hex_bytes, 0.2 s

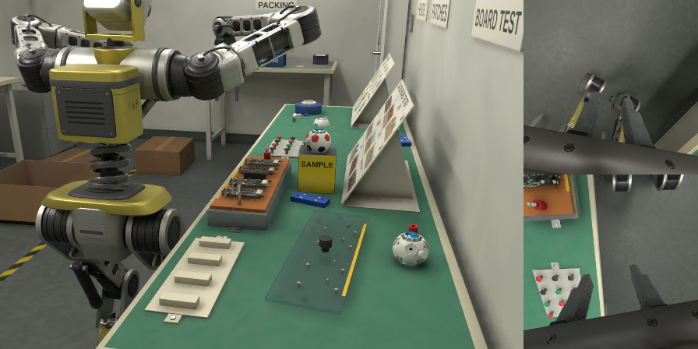R -108 280 1516, 0 100 0, -100 0 1, 51. L -422 352 1528, 0 100 0, 99 0 11, 30. Base. Camera 1291, 0 33 94, 100 0 0

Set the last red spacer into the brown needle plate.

8017FB80080080080089A800800800800800800BA4501809781
